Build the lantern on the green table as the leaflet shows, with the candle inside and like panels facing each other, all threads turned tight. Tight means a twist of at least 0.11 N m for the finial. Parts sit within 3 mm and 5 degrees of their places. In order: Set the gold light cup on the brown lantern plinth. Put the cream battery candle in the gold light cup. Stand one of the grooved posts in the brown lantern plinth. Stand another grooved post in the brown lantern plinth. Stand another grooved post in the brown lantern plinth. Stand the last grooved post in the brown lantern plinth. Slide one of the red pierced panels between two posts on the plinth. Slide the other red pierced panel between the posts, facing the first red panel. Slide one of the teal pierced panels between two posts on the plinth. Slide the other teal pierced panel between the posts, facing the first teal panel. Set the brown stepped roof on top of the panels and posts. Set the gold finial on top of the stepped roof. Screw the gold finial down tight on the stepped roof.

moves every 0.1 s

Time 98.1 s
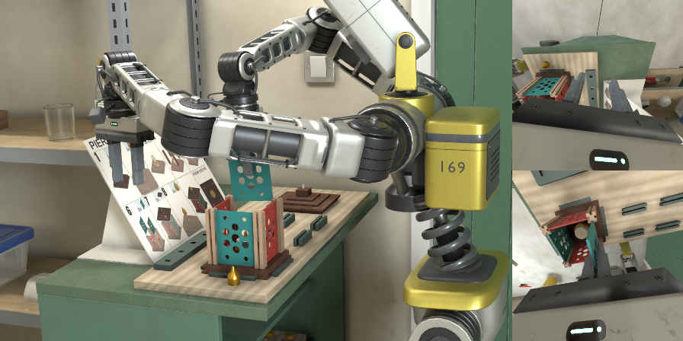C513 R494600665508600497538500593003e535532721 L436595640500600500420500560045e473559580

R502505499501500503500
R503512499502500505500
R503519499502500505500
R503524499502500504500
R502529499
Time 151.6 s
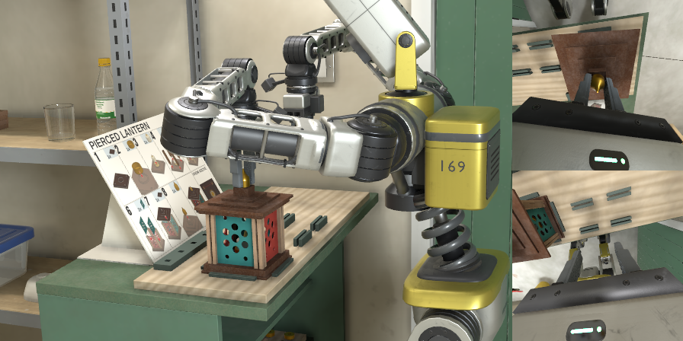C513 R523595694500600500538500593059e564538754 L491602652500600500434500425024e472559584

hold
hold
hold
L500500500500496500500
L500500500500494500500
L500500500500495500500
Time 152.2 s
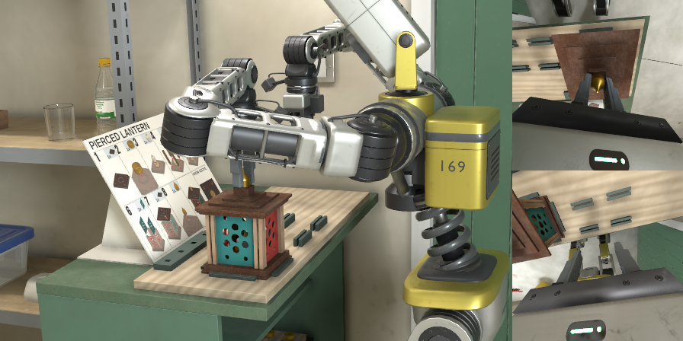C513 R523595694500600500538500593059e564538754 L491602652500600500437500422024e472559584

L500500500500498500516
hold
hold
hold
L500499500
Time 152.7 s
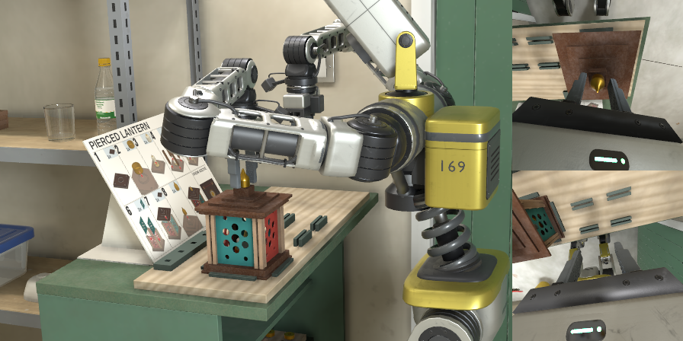C513 R523595694500600500538500593059e564538754 L491602652500600500438500421040e472559584

L500493500
L500486500500500500507
L500477498
L500470494500501500511e505483496
L499473480500502500500e509478479
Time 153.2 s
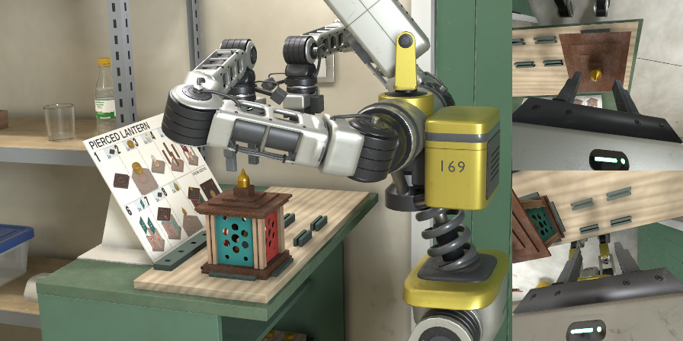C513 R523595694500600500538500593059e564538754 L491591651500600500438500422058e473555583

L498480464499502500512e510486463
L498487453500502500500e511499455
L498491451500503500507e512507453
L498494457e512509459
L499495467499501500503e511507469
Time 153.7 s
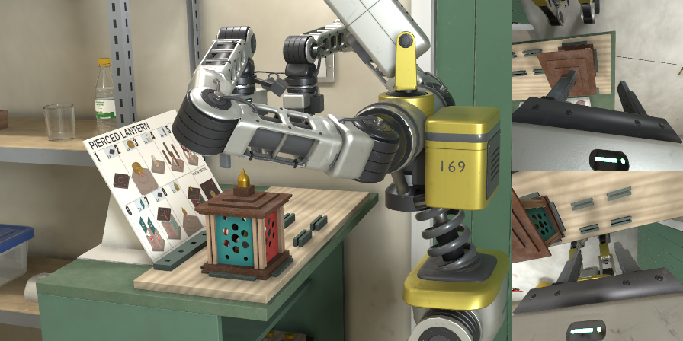C513 R523595694500600500538500593059e564538754 L491585628500600500435500424080e480554562

L499497477499501500500
L500498485
L500499493
hold
hold
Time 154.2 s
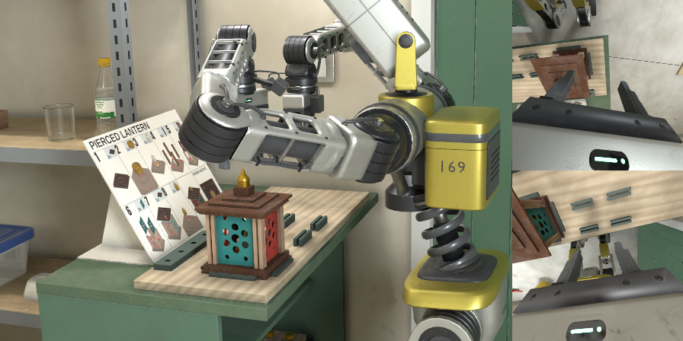C513 R523595694500600500538500593059e564538754 L491584622500600500434500425080e483555555

hold
hold
hold
hold
hold
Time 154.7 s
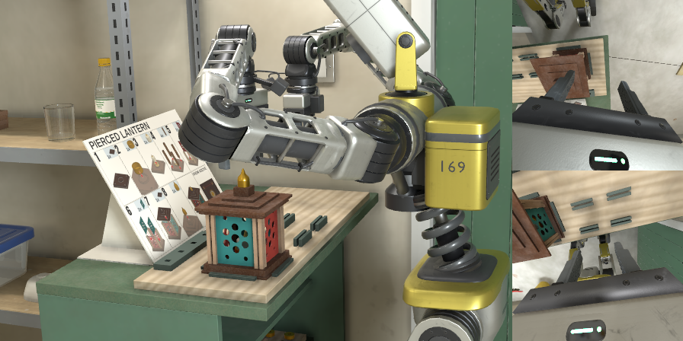C513 R523595694500600500538500593059e564538754 L491584622500600500434500425080e483555555

done
